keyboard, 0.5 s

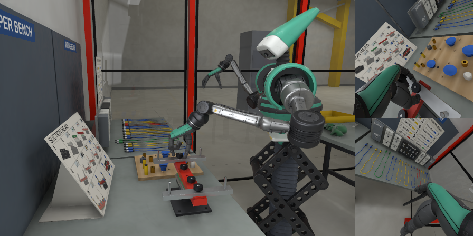R 240 159 1815, 0 100 0, -98 0 18, 96, tips 15 -12 123, 21 106 124, 4 106 125, -13 107 122, -28 104 102. L 10 352 993, -1 100 0, 95 1 -30, 20, tips 12 -23 124, 18 -72 125, 7 -45 74, -10 -41 66, -21 -40 60. Base. Camera 463, 0 20 98, 100 -1 0

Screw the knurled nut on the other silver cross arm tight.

L> x7 thumb 2 -4 0 index -1 5 0 middle -1 1 0 ring 0 1 0 little 0 1 0
